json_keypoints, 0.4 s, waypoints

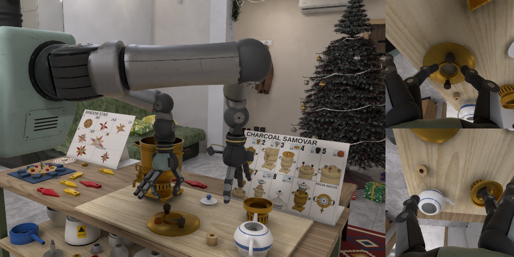R 517 -383 156, -1 -1 -100, 98 17 -1, 126, tips 0 -73 145, 23 102 129, 0 71 147, -23 101 130. L 487 -139 97, -6 -9 -99, 87 -49 -1, 44, tips 0 32 145, 23 -102 129, 0 -30 146, -23 -102 129. Base. Camera -381 -818 536, 82 54 -19, 55 -83 1
{"right": {"points": [518.1, -381.7, 275.7, 445.4, -395.6, 156.3, 589.3, -370.3, 155.2], "thumb": [0.0, -73.0, 145.2], "index": [23.0, 102.4, 129.0], "middle": [0.0, 71.5, 146.9], "ring": [-23.0, 101.5, 130.3]}, "left": {"points": [493.8, -129.1, 216.7, 514.8, -155.0, 97.1, 459.1, -123.9, 97.6], "thumb": [0.0, 31.5, 144.9], "index": [23.0, -102.5, 129.1], "middle": [0.0, -30.0, 146.5], "ring": [-23.0, -102.5, 129.1]}, "base": [0.0, 0.0, 0.000]}

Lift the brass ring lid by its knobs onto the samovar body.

{"right": {"points": [495.0, -349.6, 262.9, 452.8, -392.3, 143.6, 540.3, -314.0, 142.4], "thumb": [0.0, -58.5, 145.3], "index": [23.0, 102.4, 129.2], "middle": [0.0, 54.7, 147.0], "ring": [-23.0, 102.6, 129.6]}, "left": {"points": [493.9, -128.9, 216.8, 515.0, -154.9, 97.1, 459.0, -123.7, 97.7], "thumb": [0.0, 31.1, 144.8], "index": [23.0, -101.7, 129.7], "middle": [0.0, -30.1, 146.4], "ring": [-23.0, -101.7, 129.7]}, "base": [0.0, -0.1, 0.000]}
